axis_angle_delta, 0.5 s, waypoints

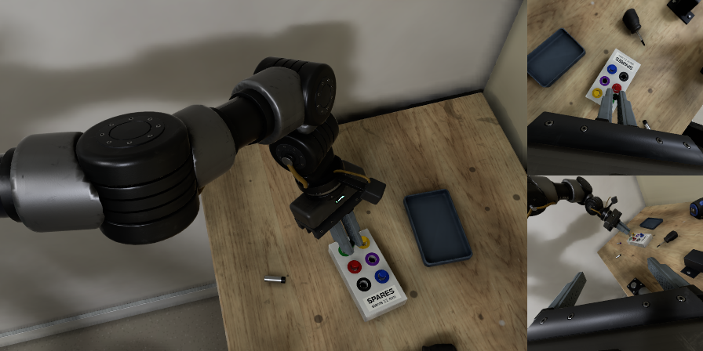R 492 -129 218, 28 91 -30, 85 -38 -35, 110. L 672 203 89, 23 -41 -88, -87 -50 0, 10. Camera 536 -90 855, 4 50 -87, 97 -21 -8

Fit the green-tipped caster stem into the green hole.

right position: 0.0 0.0 0.0
left position: -0.3 1.3 -1.7; gripper: 0.0
